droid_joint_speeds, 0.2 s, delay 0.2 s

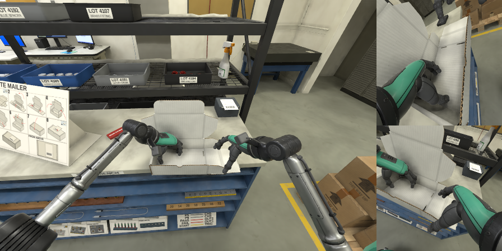R joints -2 24 3 130 36 -77 28, 431 -184 282, 5 43 -90, 100 -4 3, 91, tips 15 -6 125, 23 100 126, 6 100 125, -10 40 66, -22 39 60. L joints 42 19 -43 87 52 -70 -21, 513 4 219, -1 1 -100, -48 88 1, 68, tips 15 -5 124, 24 -88 125, 6 -88 125, -10 -40 66, -21 -39 59. Torso joints 322. Base. Head -8 36. Camera 110 -12 709, 77 -11 -63, -14 -99 1

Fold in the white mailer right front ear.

[0.00, 0.00, 0.00, 0.01, -0.01, -0.01, 0.01, 0.05, 0.000, 0.000, 0.000, 0.000, 0.000, 0.000, 0.000, 0.000, 0.000, 0.000, 0.000, 0.000, 0.000, 0.000, 0.000, 0.00, 0.01, 0.00, 0.01, 0.00, 0.00, 0.00, 0.29, 0.000, 0.000, 0.000, 0.000, 0.000, 0.000, 0.000, 0.000, 0.000, 0.000, 0.000, 0.000, 0.000, 0.000, 0.000, -0.001, 0.000, 0.000, 0.00, 0.00, 0.00]
